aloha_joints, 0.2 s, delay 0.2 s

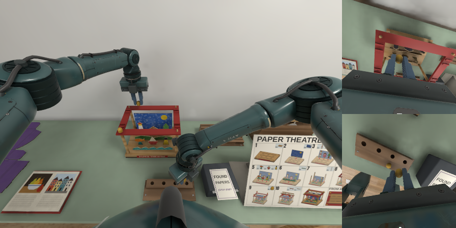R joints 91 19 -121 115 -104 62 -118, 327 -49 108, 1 0 -100, 61 -79 0, 19. L joints 96 14 -107 46 105 -83 30, 625 158 253, 1 0 -100, 1 -100 0, 19. Torso joints 470. Base. Head 0 41. Camera 113 0 626, 75 0 -66, 0 -100 0
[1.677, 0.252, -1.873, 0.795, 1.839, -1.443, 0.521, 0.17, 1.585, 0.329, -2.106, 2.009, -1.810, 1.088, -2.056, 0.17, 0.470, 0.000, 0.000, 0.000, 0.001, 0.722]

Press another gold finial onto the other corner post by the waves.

[1.677, 0.252, -1.873, 0.794, 1.839, -1.443, 0.521, 0.00, 1.693, 0.350, -1.965, 1.854, -1.561, 1.200, -2.064, 0.00, 0.470, 0.000, 0.000, 0.000, 0.002, 0.721]
